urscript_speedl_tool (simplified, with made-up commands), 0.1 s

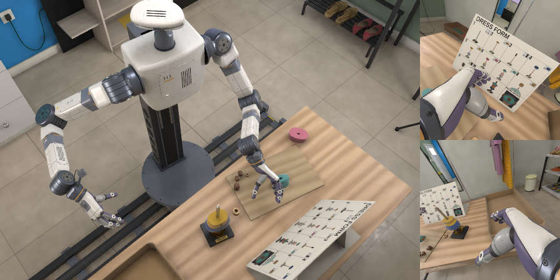R -354 1387 582, 73 64 24, 31 0 -95, 96, tips 15 -12 123, 21 106 124, 4 106 125, -13 107 122, -28 104 102. L 224 1435 648, -17 60 -78, -98 -16 9, 87, tips 15 4 125, 21 -98 126, 4 -97 126, -13 -98 122, -28 -96 107. Base. Camera 1673, 0 84 54, 100 0 0

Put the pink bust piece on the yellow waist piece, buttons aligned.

right: speedl(in_tool([0.000, 0.000, 0.000, 0.00, 0.00, 0.00]), a=5)
right: rq_move(0)
right: set_thumb([0.000, 0.000, 0.000])
right: set_index([0.000, 0.000, 0.000])
right: set_middle([0.000, 0.000, 0.000])
right: set_ring([0.000, 0.000, 0.000])
right: set_little([0.000, 0.000, 0.000])
left: speedl(in_tool([-0.262, -0.361, -0.169, 0.93, 0.11, -1.04]), a=5)
left: rq_move(25)
left: set_thumb([0.000, 0.000, 0.000])
left: set_index([0.000, 0.000, 0.000])
left: set_middle([0.000, 0.000, 0.000])
left: set_ring([0.000, 0.000, 0.000])
left: set_little([0.000, 0.000, 0.000])
set_base([0.000, 0.000, 0.00])
